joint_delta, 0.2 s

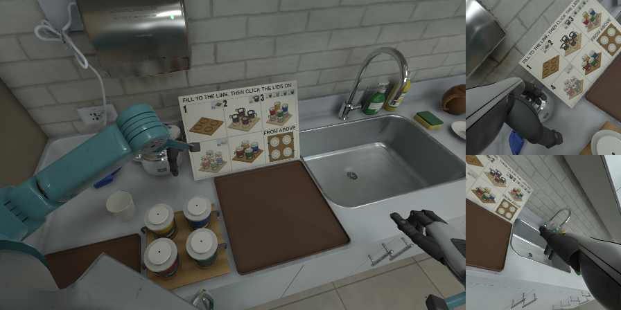R joints 47 69 -78 133 8 -55 75, 408 -228 203, 25 5 -97, 95 20 26, 0, tips 65 95 80, 23 80 105, 4 84 111. L joints 11 48 -15 130 20 -99 62, 398 342 223, 0 0 -100, -87 -50 0, 70, tips 15 -4 125, 24 -89 125, 6 -89 125. Torso joints 519. Base. Head 25 47. Camera 91 34 676, 62 29 -73, 42 -91 0

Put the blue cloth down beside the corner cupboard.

done
